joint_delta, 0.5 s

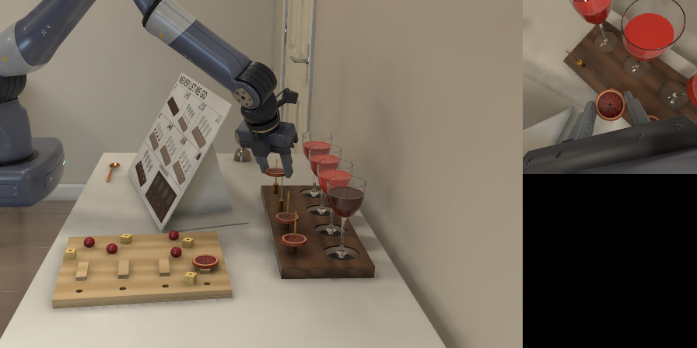R joints 17 56 67 37 54 85, 649 -63 947, 27 42 -87, 84 -54 0, 46. Torso joints 570. Base. Camera 500 -1331 1348, 9 95 -31, 100 -8 3

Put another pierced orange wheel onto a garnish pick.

R472513478497493530490 B500500500
